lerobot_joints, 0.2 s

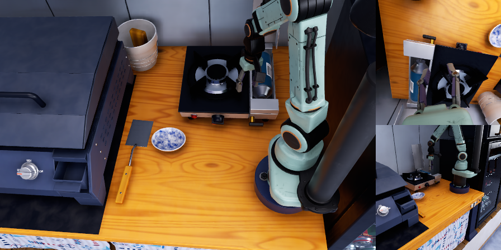R joints 45 10 -25 136 -9 34 -1, 111 -232 166, 6 1 -100, 89 45 6, 39. Camera 157 408 909, 12 -55 -83, -99 -9 -9
{"j1.pos": 45.3, "j2.pos": 10.1, "j3.pos": -25.1, "j4.pos": 136.0, "j5.pos": -9.1, "j6.pos": 34.1, "j7.pos": -1.4, "grip.pos": 42}

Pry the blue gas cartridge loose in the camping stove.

{"j1.pos": 51.4, "j2.pos": 13.9, "j3.pos": -29.2, "j4.pos": 135.3, "j5.pos": -12.0, "j6.pos": 31.8, "j7.pos": 2.6, "grip.pos": 42}
